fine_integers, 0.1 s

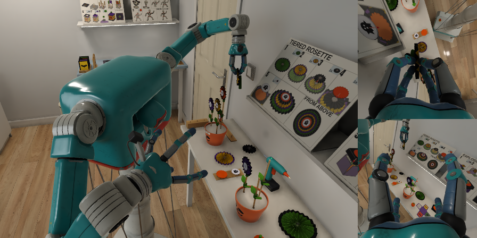R 350 -295 577, 26 96 -7, 89 -26 -37, 126, tips 0 -73 123, 72 0 123, 0 72 123, -72 0 123. L 359 394 536, 14 -21 -97, -51 -86 12, 11, tips 0 12 123, 13 0 122, 0 -13 122, -13 0 122. Base. Camera 518 -724 953, -32 79 -52, 93 38 1
34992,-29525,57655,-15724,-7943,-10905,12610,0,-7258,12321,7237,0,12328,0,7237,12328,-7238,0,12328,35912,39356,53606,28554,-7596,2857,1111,0,1170,12286,1346,0,12247,0,-1281,12250,-1255,0,12235,0,0,0

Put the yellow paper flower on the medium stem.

35022,-29512,57647,-15718,-7946,-10905,12610,0,-7253,12323,7235,0,12329,0,7235,12329,-7235,0,12329,36875,34317,52592,28442,-7022,3146,0,0,516,11956,345,100,11748,100,-193,11670,-256,100,11733,-6,1,1
